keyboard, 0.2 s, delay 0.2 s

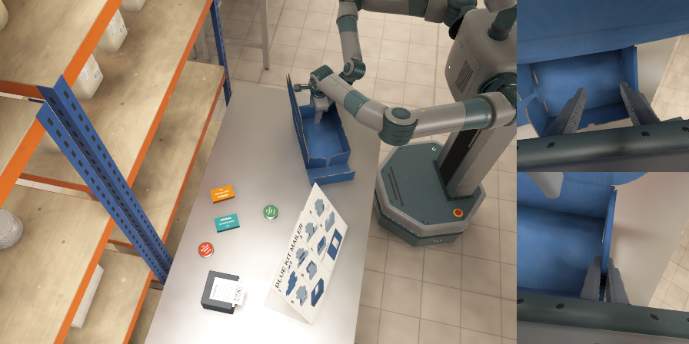R 189 1583 1260, -49 87 -8, -17 0 99, 9. L 158 1471 1158, -4 98 17, -17 -18 97, 64. Base. Camera 1626, -4 86 51, 100 5 0

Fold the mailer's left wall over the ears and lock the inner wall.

R> x2 L> d13 f2 s48 i1 z31
